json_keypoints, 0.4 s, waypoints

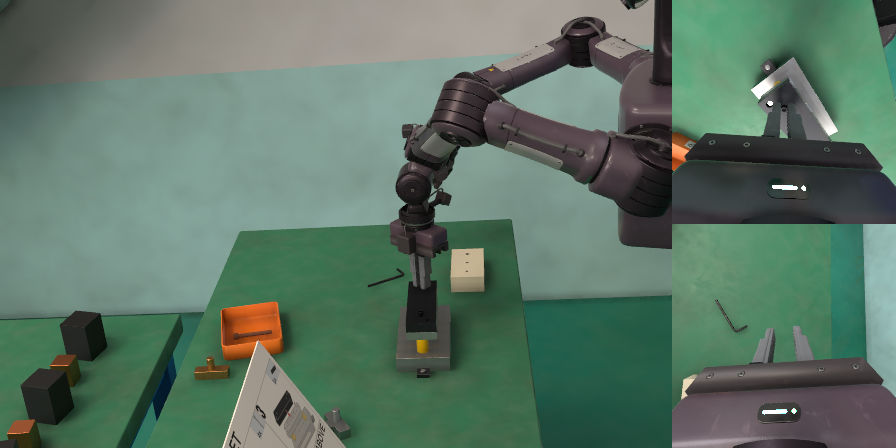R 627 -250 157, 58 -3 -81, 34 -90 28, 26. L 510 59 110, 0 0 -100, -90 43 1, 9. Base. Camera -62 1782 1053, 36 -84 -41, -93 -35 -9
{"right": {"points": [557.3, -246.8, 254.9, 619.4, -229.6, 151.1, 635.1, -270.5, 163.7]}, "left": {"points": [510.2, 58.9, 229.8, 496.6, 65.5, 109.9, 522.7, 53.1, 109.7]}, "base": [0.0, 0.0, 0.000]}

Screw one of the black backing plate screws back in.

{"right": {"points": [557.4, -247.3, 254.7, 619.5, -230.1, 151.0, 635.2, -271.0, 163.6]}, "left": {"points": [511.6, 58.6, 230.0, 496.3, 74.4, 110.0, 525.9, 42.1, 110.0]}, "base": [0.0, -0.1, 0.000]}
